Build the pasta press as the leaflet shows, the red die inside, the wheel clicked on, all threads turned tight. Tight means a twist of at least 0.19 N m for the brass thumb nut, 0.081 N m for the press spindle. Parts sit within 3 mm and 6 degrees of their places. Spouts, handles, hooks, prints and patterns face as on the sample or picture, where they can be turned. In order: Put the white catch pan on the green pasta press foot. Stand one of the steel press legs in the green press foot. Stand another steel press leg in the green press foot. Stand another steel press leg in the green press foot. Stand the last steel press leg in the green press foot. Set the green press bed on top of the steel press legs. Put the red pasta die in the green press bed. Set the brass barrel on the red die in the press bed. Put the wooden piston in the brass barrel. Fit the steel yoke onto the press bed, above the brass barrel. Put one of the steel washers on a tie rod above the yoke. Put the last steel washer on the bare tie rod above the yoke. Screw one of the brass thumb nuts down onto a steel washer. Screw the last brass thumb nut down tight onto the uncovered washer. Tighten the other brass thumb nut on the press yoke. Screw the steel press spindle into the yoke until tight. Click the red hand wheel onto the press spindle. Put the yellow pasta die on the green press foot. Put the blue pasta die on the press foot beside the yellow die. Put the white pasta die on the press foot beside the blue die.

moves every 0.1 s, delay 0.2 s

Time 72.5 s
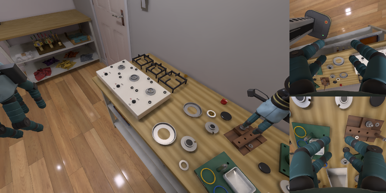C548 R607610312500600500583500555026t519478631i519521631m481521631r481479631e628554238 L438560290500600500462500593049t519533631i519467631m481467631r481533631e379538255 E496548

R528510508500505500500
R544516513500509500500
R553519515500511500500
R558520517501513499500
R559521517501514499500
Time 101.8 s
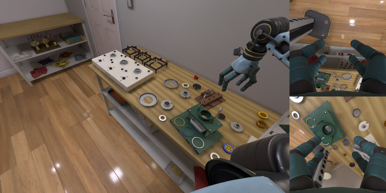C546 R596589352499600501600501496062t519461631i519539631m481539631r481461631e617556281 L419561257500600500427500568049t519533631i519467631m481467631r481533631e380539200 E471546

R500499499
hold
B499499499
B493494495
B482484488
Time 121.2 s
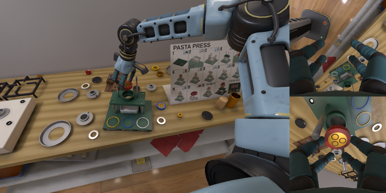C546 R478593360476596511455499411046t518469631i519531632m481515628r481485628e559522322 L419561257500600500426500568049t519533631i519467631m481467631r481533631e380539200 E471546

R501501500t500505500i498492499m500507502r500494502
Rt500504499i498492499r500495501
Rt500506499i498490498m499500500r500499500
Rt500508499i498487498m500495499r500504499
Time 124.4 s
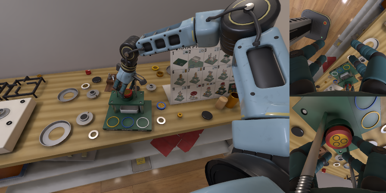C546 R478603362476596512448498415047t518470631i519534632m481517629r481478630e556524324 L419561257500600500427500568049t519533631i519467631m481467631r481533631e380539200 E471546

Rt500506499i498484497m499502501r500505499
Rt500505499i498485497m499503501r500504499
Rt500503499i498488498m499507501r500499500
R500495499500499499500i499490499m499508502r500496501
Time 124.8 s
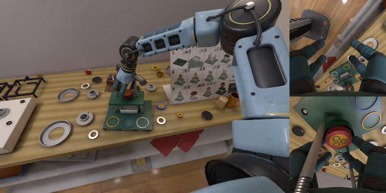C546 R478604362476596513448498414046t519471631i519533632m481517629r481480630e556524324 L419561257500600500427500568049t519533631i519467631m481467631r481533631e380539200 E471546

R500488499500497499500t500502500i499491499m499509502e502500500
R500481499501495500500t500503500i499489499m499506502r500498501
R501478499501495501500t500506499i499486497m499498499r500503499
R502481498501496501500t500510498i499482496m499490497r500508497
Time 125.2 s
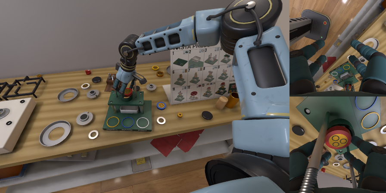C546 R478601361477597512451499413046t519469631i519532632m481523630r481477630e557524323 L419561257500600500426500568049t519533631i519467631m481467631r481533631e380539200 E471546

R503486497i499482496m499490497r500509497
Ri499483496m499496499r500505499
Rt500508499i499486497m499505502r500499501
R501498499t500507499i498489498m499509503r500495502
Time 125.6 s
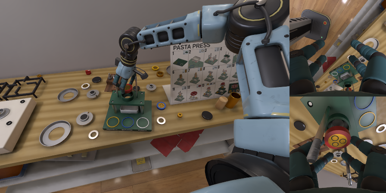C546 R479596361475596512454499411045t519469631i519531631m481514628r481485628e559522322 L419561257500600500426500568049t519533631i519467631m481467631r481533631e380539200 E471546

Rt500506499i498490498m499509502r500494501
Rt500505499i499492498m499507501r500494501
Rt500504500i499492499m499504501
Rt500506499i499488498m499498500r500501500
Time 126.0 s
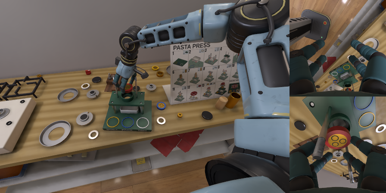C546 R479595361475596512454499411046t519469631i519531631m481521630r481479630e559522322 L419561257500600500426500568049t519533631i519467631m481467631r481533631e380539200 E471546

Rt500509499i499484497m499493499r500506499
Rt500513497i499480495m499490496r500510497
Rt500512498i499482496m499494498r500507498
Rt500510498i498485497m499502500r500501500
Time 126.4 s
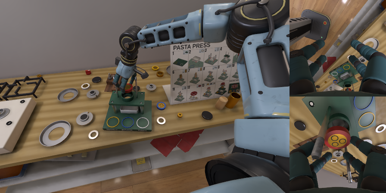C546 R479595361475596512454499411045t519469631i519531631m481516629r481483629e559522322 L419561257500600500426500568049t519533631i519467631m481467631r481533631e380539200 E471546

Rt500508499i498488498m499509503r500495502
Rt500506499i498490498m499510503r500493502
Rt500505499i498491498m499508502r500493501
Rt500504500i499492499m499506501r500494501
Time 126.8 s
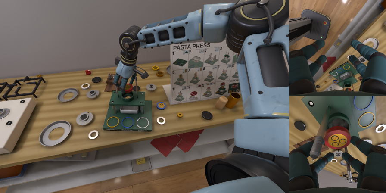C546 R479595361475596512454499411046t519469631i519531631m481519629r481482629e559522322 L419561257500600500426500568049t519533631i519467631m481467631r481533631e380539200 E471546

R500500499t500505499i499491498m499501500r500497500
R500506499498503503500t500509499i499486497m499495499r500504499
R500515499495508508500t500512497i499481495m499489497r500511497
R501519500491509510500t500514497i499479495m499489497r500512497
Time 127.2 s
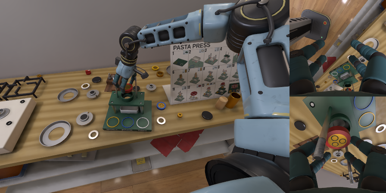C546 R479596361475596511453498412046t519468631i519531631m481520630r481478630e559522322 L419561257500600500426500568049t519533631i519467631m481467631r481533631e380539200 E471546

R502516501489506509500t500513497i498481495m499497499r500507498
R502510502491502506500t500509499i498484497m500503501r500498501
R501506501t500507499i498487498m500508502r500493502
R500505500498500501500t500506499i498490498m500509502r500492502
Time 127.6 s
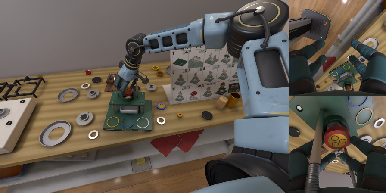C546 R479601361465594503447484417045t519469631i519531631m481512627r481487628e562528324 L419561257500600500426500568049t519533631i519467631m481467631r481533631e380539200 E471546

Rt500505500i498491499m500510503r500493502
R501505501i498492499m500511503r500494501
R501505502t500505499i498492499r500496501
R501506501502500500500t500506499i498491498m500509503r500499500
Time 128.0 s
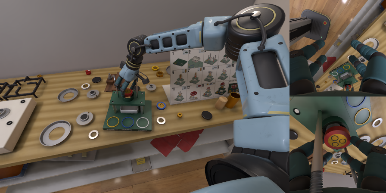C546 R479602362465594502447482417046t519468632i519531631m481514628r481479630e562528325 L419561257500600500427500568049t519533631i519467631m481467631r481533631e380539201 E471546

R500506500506500499500i498490498m500507503r500501500
R498505498509499498500t500508498i498487497m500505502r500504499
R498503496510499497500i498486498m500504502r500505499e495491497
R498502496509500497500i498487497r500503499
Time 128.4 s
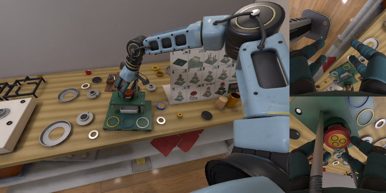C546 R479603362468594507447488416046t519469631i519531631m481515628r481479630e561527324 L419561258500600500427500568049t519533631i519467631m481467631r481533631e380539200 E471546

Rt500507499i498487498m500502501
R500500498i498488497m500504501r500499500
Rt500505500i498488498m500506502r500498501
Rt500504500i498489498m500507502r500497501
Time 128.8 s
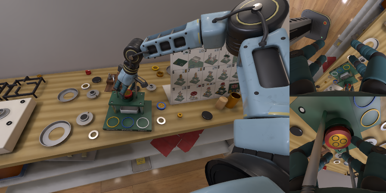C546 R478604361470595514447496416046t519470631i519532631m481516628r481481629e560525323 L419561257500600500426500568049t519533631i519467631m481467631r481533631e380539200 E471546

Ri498490499m500507502r500496501
Rt500503500i498491499
Rt500501500i499496500m500503501r500499500
Rt500499500i500499500m500499500r500502500
